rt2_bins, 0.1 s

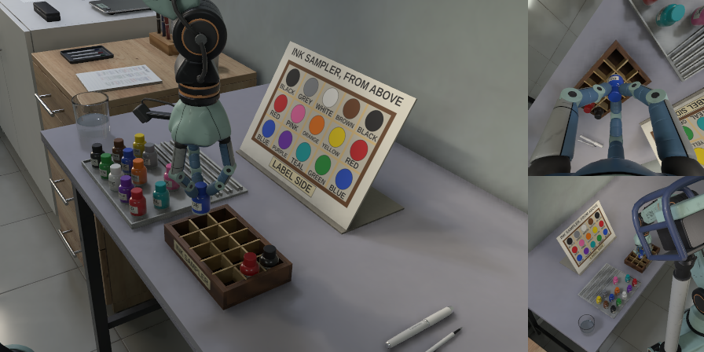R 467 36 873, 0 1 -100, 71 70 0, 15, tips 0 -16 146, 12 7 146, -14 8 146. Base. Camera 479 -731 1343, 10 86 -51, 100 -9 4

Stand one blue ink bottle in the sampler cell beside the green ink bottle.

0 134 110 128 128 128 128 255 128 128 128 128 128 128 128 128 128 128 128 128
